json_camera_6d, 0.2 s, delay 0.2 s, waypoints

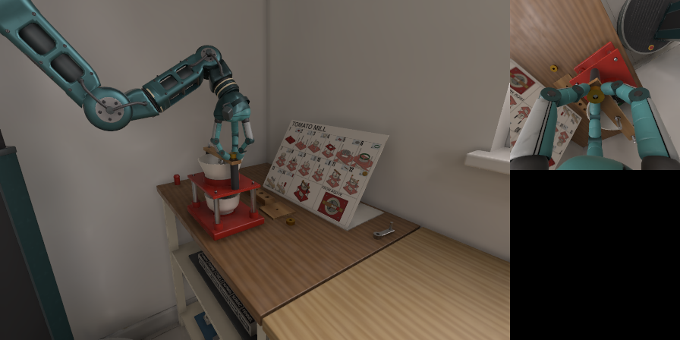R -57 -44 716, 1 94 33, -85 -17 50, 20, tips 0 -17 151, 17 10 151, -16 9 151. Base. Camera 420, -1 -95 -32
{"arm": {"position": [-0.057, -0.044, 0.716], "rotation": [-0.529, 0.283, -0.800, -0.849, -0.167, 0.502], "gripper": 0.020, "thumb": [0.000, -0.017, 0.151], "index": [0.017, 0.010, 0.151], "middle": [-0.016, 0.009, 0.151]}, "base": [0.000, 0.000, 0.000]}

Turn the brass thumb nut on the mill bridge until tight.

{"arm": {"position": [-0.057, -0.046, 0.717], "rotation": [-0.870, 0.167, -0.464, -0.493, -0.275, 0.825], "gripper": 0.006, "thumb": [0.000, 0.005, 0.139], "index": [-0.009, -0.005, 0.133], "middle": [0.011, -0.006, 0.132]}, "base": [0.000, 0.000, 0.000]}
